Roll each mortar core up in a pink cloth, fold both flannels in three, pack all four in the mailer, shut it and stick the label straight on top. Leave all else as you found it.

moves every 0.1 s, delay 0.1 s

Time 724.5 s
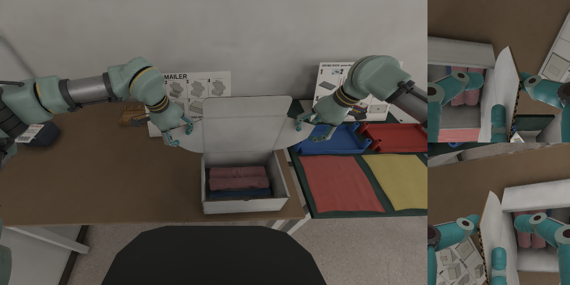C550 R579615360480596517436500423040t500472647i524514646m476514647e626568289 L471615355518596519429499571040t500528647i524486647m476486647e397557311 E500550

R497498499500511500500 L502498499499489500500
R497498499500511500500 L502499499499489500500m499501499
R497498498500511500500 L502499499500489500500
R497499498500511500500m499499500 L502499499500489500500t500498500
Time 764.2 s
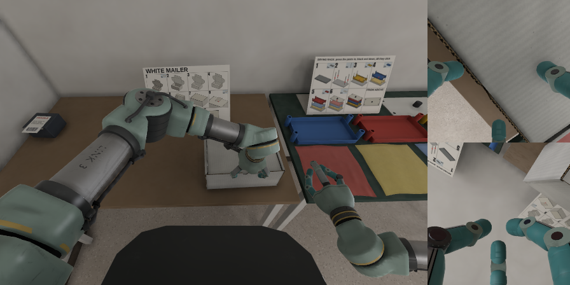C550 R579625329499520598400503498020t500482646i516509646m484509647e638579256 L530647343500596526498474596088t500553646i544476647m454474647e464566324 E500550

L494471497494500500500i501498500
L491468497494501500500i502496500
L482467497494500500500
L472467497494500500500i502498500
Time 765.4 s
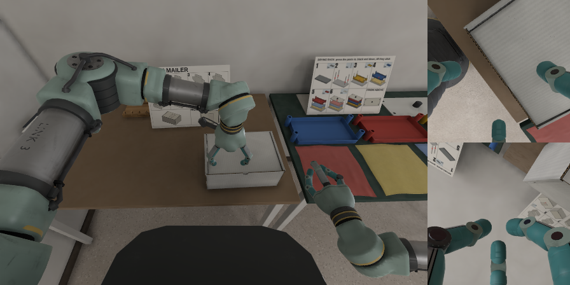C551 R580627327499520598400503498020t500482646i516509646m484509647e639580254 L512626340501599510499490599090t500553646i546474646m454474647e443551325 E500550

hold
hold
B501506500
B504516500
B507526500
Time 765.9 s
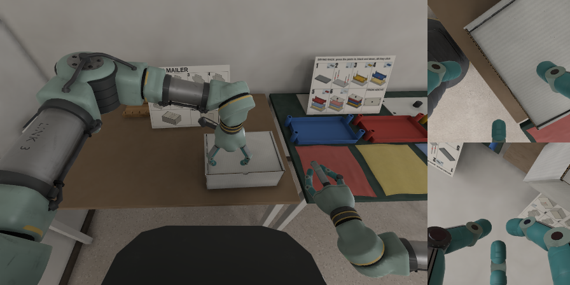C550 R579626329499520598400503498020t500482646i516509646m484509647e637579256 L511624342500599510499490599090t500553646i546474646m454474647e442549327 E500550

L493499500 B509536501
B512546501
B514554501
B515560500
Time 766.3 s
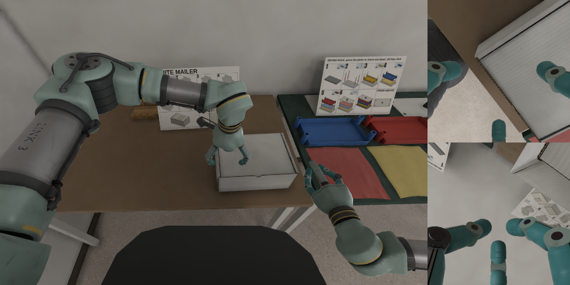C550 R577625331499520598400503498020t500482646i516509646m484509647e636579258 L509624343500599510498490599090t500553646i546474646m454474647e439549329 E500550

B516563501
B516564501
B516564501
B515562501
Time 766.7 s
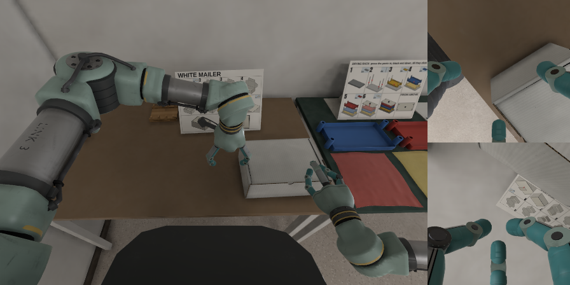C550 R575625331499520598400503499020t500482646i516509646m484509647e634579258 L507624343501599510499490599090t500553646i546474646m454474647e439549329 E500550

B515558501
B513552500
B511545500
B509536501
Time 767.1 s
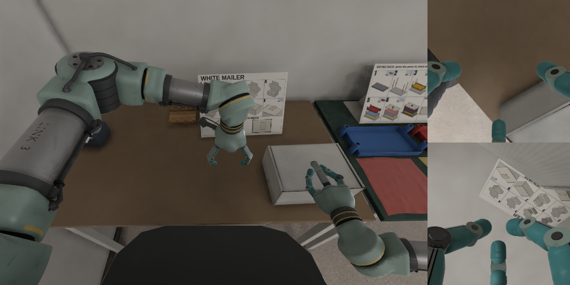C550 R576625327499520598400503498020t500482646i516509646m484509647e636579254 L508624339501599510499490599090t500553646i546474646m454474647e441549325 E500550

B507525501
B503514500
hold
hold
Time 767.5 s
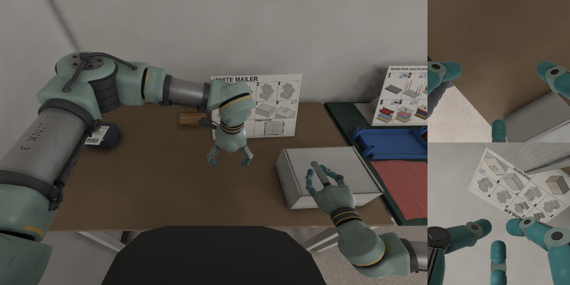C550 R579625328497520598400504497020t500482646i516509646m484509647e641579255 L511624339501599510497490599090t500553646i546474646m454474647e444549323 E500550

hold
hold
hold
hold
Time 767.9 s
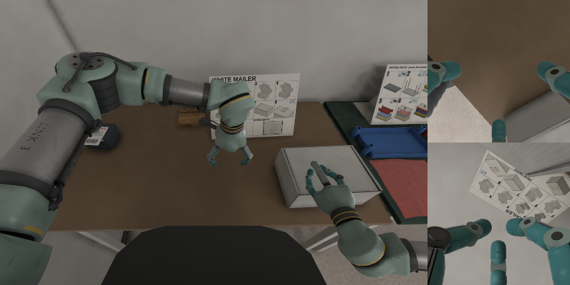C550 R578624329499520598400503498020t500482646i516509646m484509647e637577256 L510622342500599510499490599090t500553646i546474646m454474647e441548327 E500550

hold
hold
hold
hold
